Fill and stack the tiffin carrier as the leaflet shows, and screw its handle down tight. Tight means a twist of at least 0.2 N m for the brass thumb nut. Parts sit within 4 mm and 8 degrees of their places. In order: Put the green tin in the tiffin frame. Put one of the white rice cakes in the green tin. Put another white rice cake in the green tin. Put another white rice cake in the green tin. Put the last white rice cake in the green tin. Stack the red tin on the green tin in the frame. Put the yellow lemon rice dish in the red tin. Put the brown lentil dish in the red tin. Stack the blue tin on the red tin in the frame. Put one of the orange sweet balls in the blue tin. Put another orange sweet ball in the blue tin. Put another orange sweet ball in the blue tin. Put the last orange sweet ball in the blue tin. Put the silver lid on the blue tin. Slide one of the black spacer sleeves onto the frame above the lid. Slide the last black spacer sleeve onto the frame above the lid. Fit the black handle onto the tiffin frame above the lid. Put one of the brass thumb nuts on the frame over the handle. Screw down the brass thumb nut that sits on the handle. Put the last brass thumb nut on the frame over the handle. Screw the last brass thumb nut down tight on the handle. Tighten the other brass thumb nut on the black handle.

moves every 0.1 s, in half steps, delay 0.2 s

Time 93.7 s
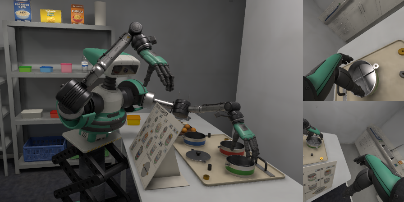C512 R508536484500600500582500442096t515488623i521606624m504606625r487607622l472604602e436543461 L607617518499600499461501592096t515512623i521394624m504394625r487393622l472396602e548586605

hold
L500500500
Lt500503499i500496498m500498499
Lt500511495i500486493m500492496r500495498l500498499
Lt500518489i500481488m500485491r500487492l499493495
Lt500519487i500481487m500485489r500484489l498485488
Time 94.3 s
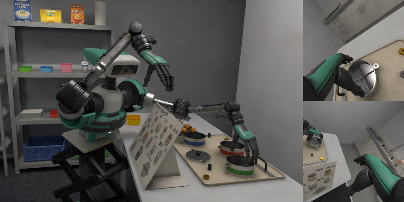C512 R508536484500600500582500442096t515488623i521606624m504606625r487607622l472604602e436543461 L607617518500600499461501592096t515514622i521393624m504392625r487393621l472396602e548587605

Lt502513489i500487488m500485488r500485489l498484485
Lt503507493l499489489
Lt501503496m500494495r500493494
Lt497501499l500497496
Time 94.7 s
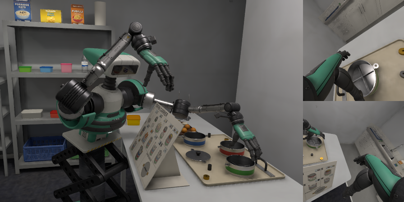C512 R508536484500600500582500442096t515488623i521606624m504606625r487607622l472604602e436543461 L607617518500600499461501592096t517535608i521371608m504372610r487374609l470380590e548587605

L498504500t498500499r500497497
L498524502l499497496
L498544502t500497502i500504503m500503502r500503503l501504504
L500548502500502500500t500495505i500506505m500505504r500505505l501506506
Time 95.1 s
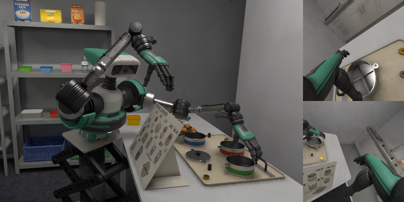C512 R508536484500600500582500442096t515488623i521606624m504606625r487607622l472604602e436543461 L607618518500600499461501592096t515536606i521370607m504370608r487369605l471380589e548587605

L500540502i500506505r500505505
L498524500t500497503i500505504m500504504r500506505l500505504
L498514500t500497503i500505504m500504504r500507505l500505504
Lt500497503i500505504m500504504r500507504l500505504
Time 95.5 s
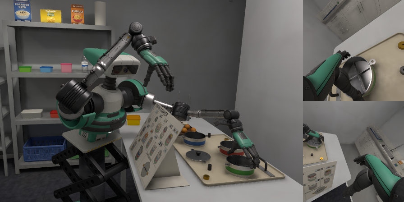C512 R508536484500600500582500442096t515488623i521606624m504606625r487607622l472604602e436543461 L607627518499600499462501593096t515532610i521376612m504374612r487374610l472386595e547591606

Lt500497503i500505504m500505504r500506504l500505503
Lt500502498i500506504m500505504r500505503l500504503
L500500500i500501501m500506504r500504503l500505504
Lm500506504r500505503
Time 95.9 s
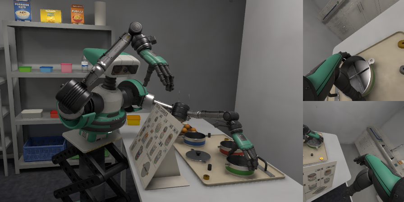C512 R508536484500600500582500442096t515488623i521606624m504606625r487607622l472604602e436543461 L607628518500600499462501593096t516529613i521382617m504381618r487384616l472393601e546592606

Lm500506503r500504503
Lt500497502i500506503m500502500r500504502l500496497
Lt500488507i500511505m500504500
Lt500480510i500515506m500507501r500505501
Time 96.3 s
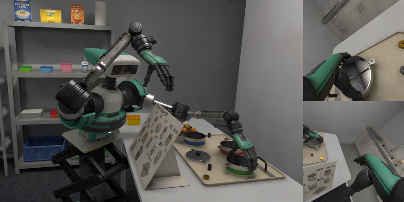C512 R508536484500600500582500442096t515488623i521606624m504606625r487607622l472604602e436543461 L607628518500600499462501593096t516531612i521383618m504385621r487388619l472396602e546592606

Lt500480509i499515505m500509502
Lt499480508i499520507m500513504r501506502l500501501
Lt498480507m500514504l500503502
Lt498481506
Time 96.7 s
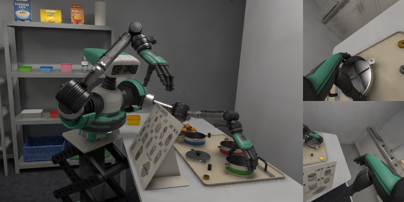C512 R508536484500600500582500442096t515488623i521606624m504606625r487607622l472604602e436543461 L607628518499600499462501593096t517525617i521384618m504385620r487388619l472393600e546592606

Lt497481506r501506502
hold
L498498500t496482506i499521507m501514503r501507502
L498474502
L500448510t496483506
L502426536e510472533
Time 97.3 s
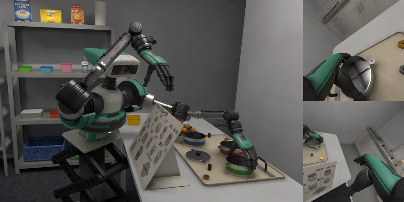C512 R508536484500600500582500442096t515488623i521606624m504606625r487607622l472604602e436543461 L606628518499600499462501593096t517525617i521384619m504386622r487389619l472396602e546592606

L503424566
L505426590500498500500t496483505i499519506
L505434605500492500500
L506438610500476500500
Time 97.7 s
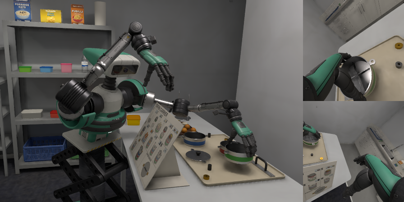C512 R508536484500600500582500442096t515488623i521606624m504606625r487607622l472604602e436543461 L607614528500600499462501593096t516526617i521385619m504386622r487389619l472396602e548587612

L507440612500460502500
L505442615500454502500t495485504r502507502
L505446615500458500500
L507448614502462500500t495486504i498520506m501514502e476470577
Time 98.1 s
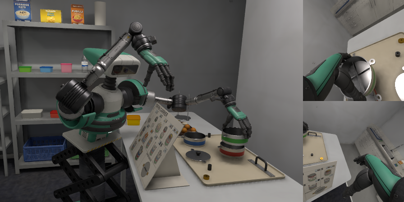C512 R508536484500600500582500442096t515488623i521606624m504606625r487607622l472604602e436543461 L609601551500600499444501583096t516525617i522385619m504386622r487389619l472396602e547585631

L507448614502464502500
L505450617500466502500
L505450617500470500500t495487504m501515503r502508503
L505450617500470500500
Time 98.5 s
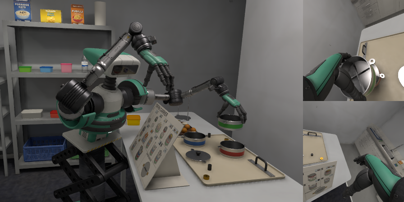C512 R508536484500600500582500442096t515488623i521606624m504606625r487607622l472604602e436543461 L611589579500600499421501562096t516525617i521385619m504386622r487389619l472396602e540578651

L505452615500470500500r502509503
L505452615500468500500r502511503
L505452615502464502500
L505454615502458500500
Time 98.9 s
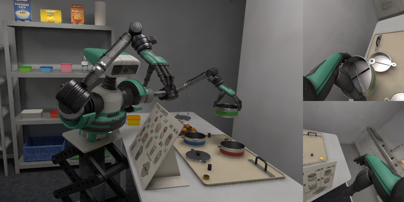C512 R508536484500600500582500442096t515488623i521606624m504606625r487607622l472604602e436543461 L612581600501600499411501545096t516525617i521385619m504386622r487389620l472396602e535574660

L507456614500454500500
L507458612500454500500
L504460607502460500500
L504464599502476500500
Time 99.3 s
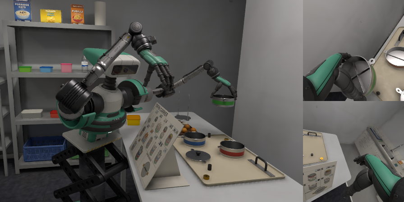C512 R508536484500600500582500442096t515488623i521606624m504606625r487607622l472604602e436543461 L614571625500600499401501515096t517525617i521385619m504386622r487389620l472396602e529569667

L503470593
L503478581
L503486568i498521506m501516503r502511503
L502496550
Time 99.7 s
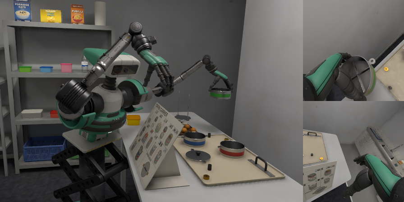C512 R508536484500600500582500442096t515488623i521606624m504606625r487607622l472604602e436543461 L615565646501600499400501500096t517525617i521385619m504386622r487389620l472396602e527567669

L502502534
L499504516
L499500506
hold
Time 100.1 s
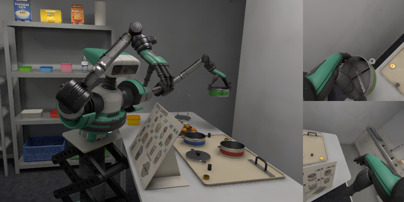C512 R508536484500600500582500442096t515488623i521606624m504606625r487607622l472604602e436543461 L616565656501600499400501501096t517525617i521385619m504386622r487390620l472396602e525566670

hold
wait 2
L498498498
hold
L498496498
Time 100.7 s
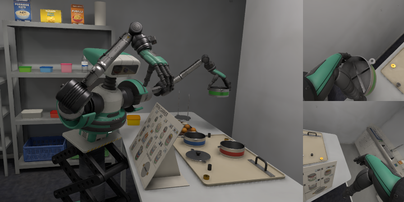C512 R508536484500600500582500442096t515488623i521606624m504606625r487607622l472604602e436543461 L616565656501600500400501500096t517525617i521385619m504386622r487390620l472396602e525566670

hold
hold
hold
B500501504
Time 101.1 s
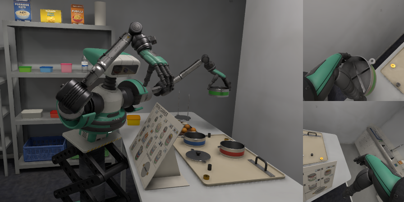C512 R508536484500600500582500442096t515488623i521606624m504606625r487607622l472604602e436543461 L616564656501600500400501500096t517525617i521385619m504386622r487390620l472396602e525566670

B499503515
B497507531
B494511546
B493514558
L499500506 B492515566
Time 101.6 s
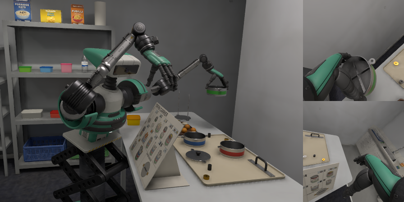C512 R515536491500600500585500447096t515488623i521606624m504606625r487607622l472604602e446543465 L611564669501600500400501494096t517525617i521385619m504386622r487390620l472396602e518567681

B492515569
Lt493486504r503512503 B492515568
B493514563
B494512553
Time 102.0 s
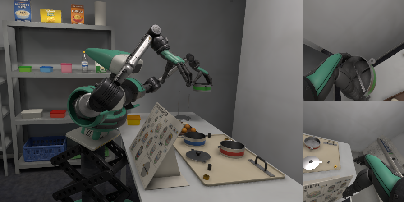C512 R530536515500600500593500463096t515488623i521606624m504606625r487607622l472604602e464543475 L595565707501600500403501477096t517525617i521385619m504386622r487390620l472396602e503566699

B496509539
B498505522
hold
hold
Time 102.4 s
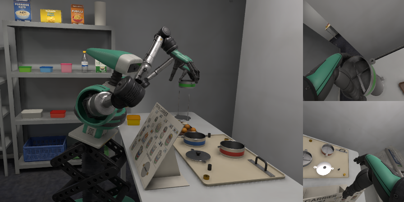C512 R540536539500600500598500478096t515488623i521606624m504606625r487607622l472604602e483543489 L573565739501600500408501462096t517525617i521385619m504386622r488390620l472396602e483566717

hold
hold
hold
hold
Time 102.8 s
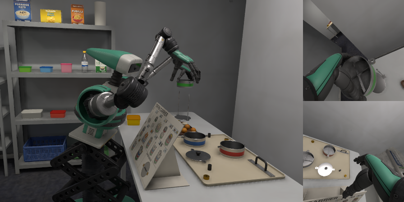C512 R541536539500600500598500479096t515488623i521606624m504606625r487607622l472604602e483543489 L572564739501600500408501461096t517525617i521385619m504386622r488390620l472396602e483567717

hold
L498518500
L499540504
L497548507502500500500
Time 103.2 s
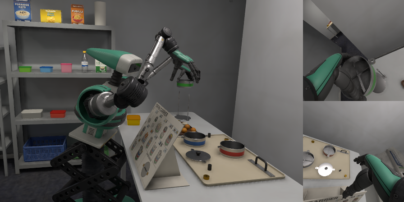C512 R540536539500600500598500479096t515488623i521606624m504606625r487607622l472604602e483543489 L572564739501600500408501461096t517525617i521385619m504386622r488390620l472396602e483566717

L495544507
L497534505
L498524502
L498514502
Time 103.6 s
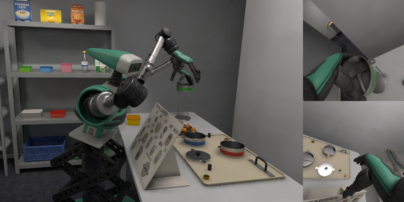C512 R540536539500600500598500479096t515488623i521606624m504606625r487607622l472604602e483543489 L572575741501600501408501461096t517525617i521385619m504386622r488390620l472396602e473563719

hold
hold
hold
L500496498
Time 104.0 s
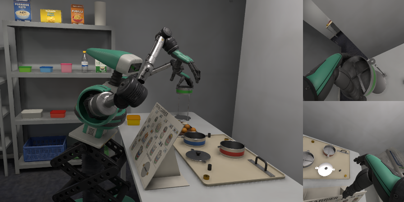C512 R540536539500600500598500479096t515488623i521606624m504606625r487607622l472604602e483543489 L572578741501600501408501461096t517525617i521385619m504386622r488390620l472396602e471562719

hold
L498496500
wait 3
L498516500
L498534500i499521507r502511503
L498536500
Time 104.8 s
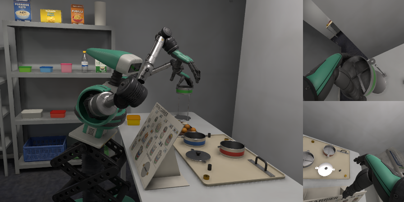C512 R540536539500600500598500479096t515488623i521606624m504606625r487607622l472604602e483543489 L572578741501600501408501461096t517525617i521385619m504386622r488390620l472396602e471562719

L498526500
L498518498
L500512500
L500510500
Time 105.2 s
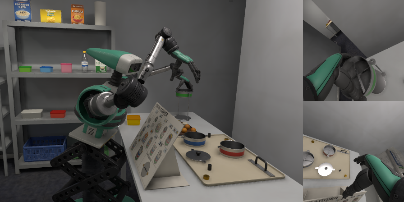C512 R540536539500600500598500479096t515488623i521606624m504606625r487607622l472604602e483543489 L572585741501600501408501461096t517525617i522385620m504386622r488390620l472396602e468561719

L500508500
hold
hold
L498498498500502500500
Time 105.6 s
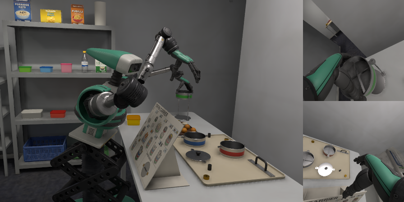C512 R540536539500600500598500479096t515488623i521606624m504606625r487607622l472604602e483543489 L572588741501600501408501461096t517525617i522385620m504386622r488390620l472396602e467561720

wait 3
Lt494486505i498523507m501515503
hold
L498498502
hold
hold
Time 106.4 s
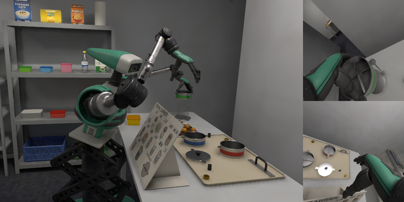C512 R540536539500600500598500479096t515488623i521606624m504606625r487607622l472604602e483543489 L572588741501600501408501462096t517527616i522386620m504387623r488391621l472396602e467561720

hold
L500524498
L500554498
L500574500
L498580502
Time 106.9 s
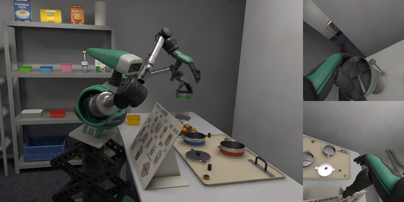C512 R540536539500600500598500479096t515488623i521606624m504606625r487607622l472604602e483543489 L572590741501600501408501462096t517527616i522386620m504387623r488391621l472396602e466561720

L500584500
L500584498
L500578498
L498568500
